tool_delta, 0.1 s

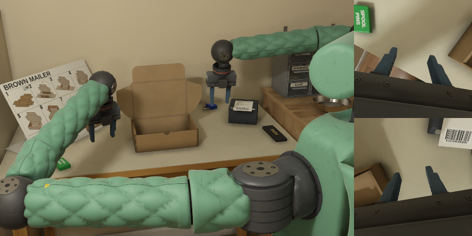R 157 562 1528, -2 98 17, 100 1 9, 50. L -271 593 1282, -13 96 24, 87 0 49, 62. Camera 698, -1 38 92, 100 2 0

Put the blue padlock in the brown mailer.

R560507510498500511500 L515447522502500493505
